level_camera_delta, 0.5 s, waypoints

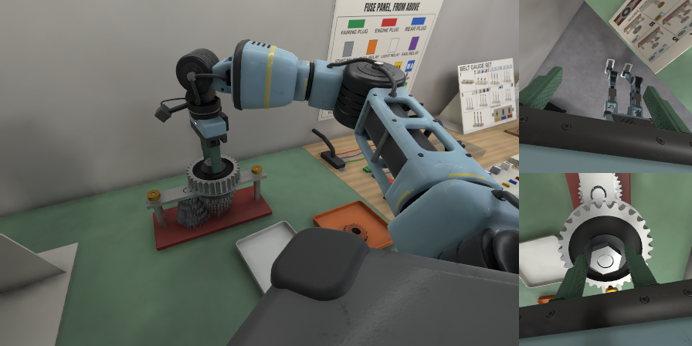R -115 319 492, 0 100 1, -49 -1 87, 50. L -417 101 -105, 0 100 0, 59 0 81, 110. Base. Head -54 36. Camera 500, 0 58 81, 100 0 0

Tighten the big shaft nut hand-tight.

R501501501500377499500 L500500500 B500500500 E500500
